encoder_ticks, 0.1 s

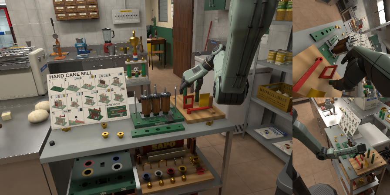R joints 55 20 88 45 -99 -113, 508 -348 109, 39 -21 -90, 48 87 0, 45, tips 20 12 149, 20 100 150, 8 53 90, -13 48 80. Torso joints 834. Camera -122 492 515, 71 -59 -39, -66 -75 -5
2670,2272,3051,2559,916,759,45,20,12,149,20,100,150,8,53,90,-13,48,80,834

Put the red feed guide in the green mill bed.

2669,2272,3048,2559,919,756,45,20,12,149,20,100,150,8,52,90,-13,49,80,834
